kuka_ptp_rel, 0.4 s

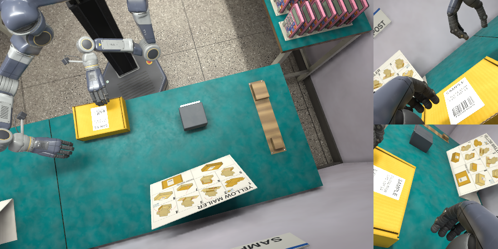R joints 74 63 -61 82 91 -90 -56, 468 -374 931, 2 3 -100, 55 83 4, 44, tips 15 18 124, 21 76 125, 4 77 125, -12 78 122, -27 80 109. L joints -28 26 -61 108 -35 -99 61, 326 -149 904, 40 -10 -91, -88 26 -41, 60, tips 14 -10 124, 21 -84 125, 4 -84 125, -12 -85 122, -28 -87 109. Torso joints 540. Base. Camera 813 63 1937, -17 9 -98, 46 89 0

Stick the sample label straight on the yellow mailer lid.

R: PTP_REL {A1 -3.20, A2 1.29, A3 -2.99, A4 2.51, A5 -2.05, A6 1.37, A7 4.16}
R: GRIP(45.5)
R: SET_thumb({thumb_x 0.0, thumb_y -8.0, thumb_z 2.0})
R: SET_index({index_x 0.0, index_y 5.5, index_z 0.8})
R: SET_middle({middle_x 0.0, middle_y 1.7, middle_z 0.5})
L: PTP_REL {A1 -12.05, A2 -1.07, A3 -2.38, A4 -6.48, A5 -4.33, A6 -5.52, A7 11.10}
L: GRIP(59.0)
